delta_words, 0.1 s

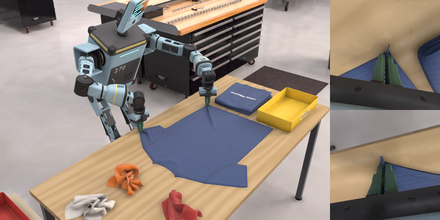R -171 1124 1681, 0 100 0, 68 0 73, 4. L 257 1123 1966, 1 100 1, 100 -1 4, 4. Base. Camera 1138, -1 51 86, 100 2 0

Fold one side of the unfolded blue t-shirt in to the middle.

R left 3 tipaway 0 close 4 L left 1 up 3 away 1 tipaway 0 close 4 B500500500
